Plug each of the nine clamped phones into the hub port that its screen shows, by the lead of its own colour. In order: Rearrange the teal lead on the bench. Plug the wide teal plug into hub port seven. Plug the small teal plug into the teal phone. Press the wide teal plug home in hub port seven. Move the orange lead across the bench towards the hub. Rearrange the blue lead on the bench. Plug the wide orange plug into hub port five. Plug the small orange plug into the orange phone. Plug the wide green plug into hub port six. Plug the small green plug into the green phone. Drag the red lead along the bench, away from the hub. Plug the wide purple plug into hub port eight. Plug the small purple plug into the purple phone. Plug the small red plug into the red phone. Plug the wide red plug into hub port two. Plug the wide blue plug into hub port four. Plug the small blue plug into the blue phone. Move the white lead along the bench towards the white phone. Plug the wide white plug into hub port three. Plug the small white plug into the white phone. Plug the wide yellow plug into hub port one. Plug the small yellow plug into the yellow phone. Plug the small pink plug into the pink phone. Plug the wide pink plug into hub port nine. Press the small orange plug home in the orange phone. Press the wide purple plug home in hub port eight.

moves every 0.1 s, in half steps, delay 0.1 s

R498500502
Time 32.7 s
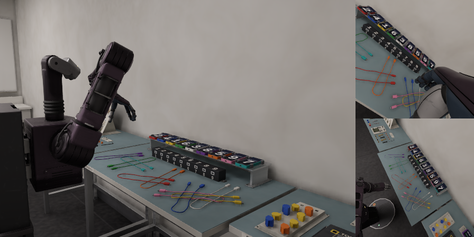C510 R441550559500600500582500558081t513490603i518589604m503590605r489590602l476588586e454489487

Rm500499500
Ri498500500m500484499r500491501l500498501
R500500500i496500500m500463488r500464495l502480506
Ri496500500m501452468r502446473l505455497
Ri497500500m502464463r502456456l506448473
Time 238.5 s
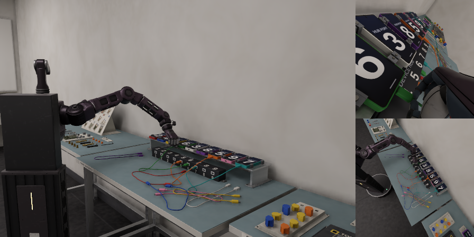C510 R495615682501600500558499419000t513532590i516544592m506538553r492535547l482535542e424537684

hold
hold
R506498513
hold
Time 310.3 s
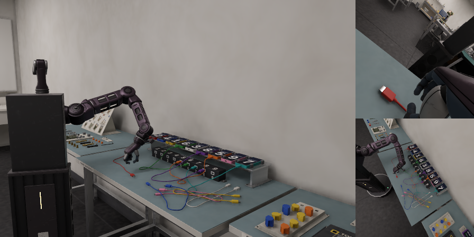C510 R439626629499600500415500447008t515525590i515555592m505536562r491534556l482533550e428539682

hold
hold
hold
R498500502
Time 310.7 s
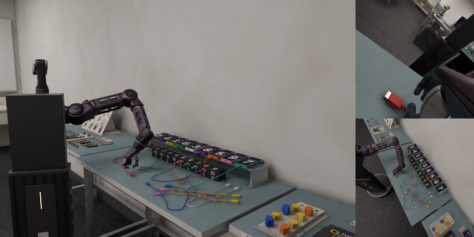C510 R438628628500600500414500449008t515525590i515555592m505536562r491534556l482533550e429540682

hold
R498508502
R496522501
R496532501
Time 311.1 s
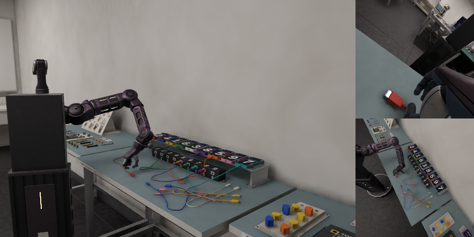C510 R438631628500600500414500449008t515525590i515555592m505536562r491534556l482533550e429541681

R496534501
R498530502
R498524500
R498514500
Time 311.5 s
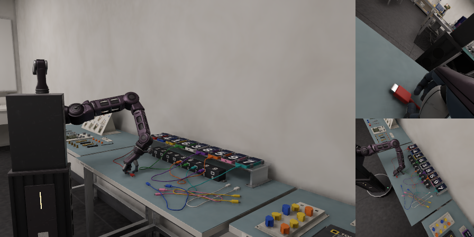C510 R438637628500600500414500449008t515525590i515555592m505536562r491534556l482533550e431545679

hold
hold
hold
hold
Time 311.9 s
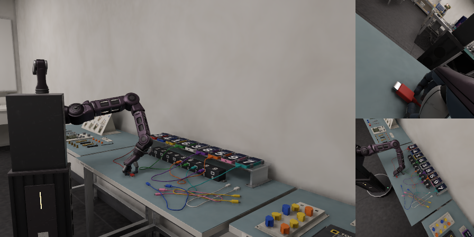C510 R438638628500600500414500449008t515525590i515554591m505536562r491534556l482533550e432545678

hold
R498500502
hold
R498500502
hold
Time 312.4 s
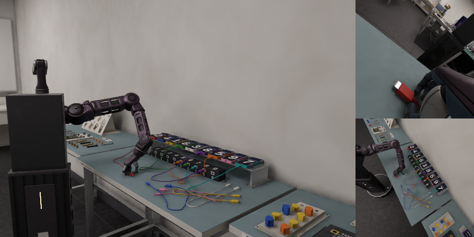C510 R438638628500600500414500449008t515525590i515554591m505536562r491534556l482533550e432545678

hold
Rt500504500i501495500
hold
Ri500495500
Rt500502500i500495500
Ri500496500
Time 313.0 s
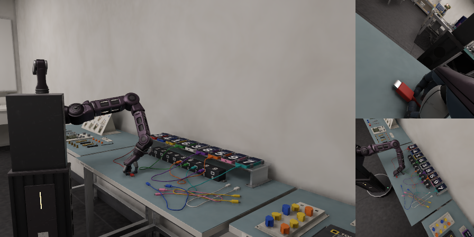C510 R438638628500600500414500449002t515528590i515549591m505536562r491534556l482533550e431545678

Rt500502500i501496500
Rt500503500i501496500
Rt500504500i500498500
R498500502t500504497i500496497r500500499
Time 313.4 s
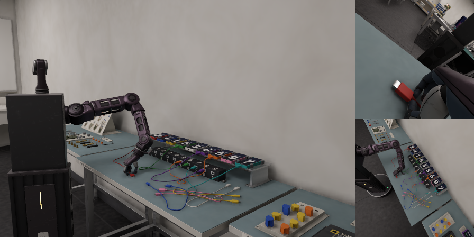C510 R438638628500600500414500449000t515530591i516546592m505536562r491534556l482533550e431545678

Rt501511494i502490494m500500498r500500497l500500498
Rt502515490i503486490m501500497l501500498
Rt502514492
Rt502514492i503487492m500500497r500500498l501500498
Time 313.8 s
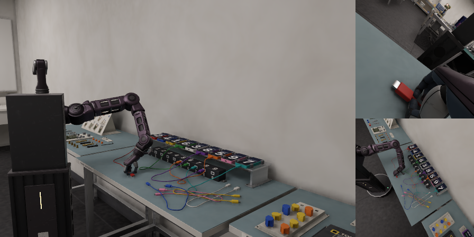C510 R438638628500600500414500449000t515532590i516545591m505536560r492534553l482533548e431545679

R498500500r500500498
Rm500500497r500500498l500500498
Rr500500498l500500498
R498494500
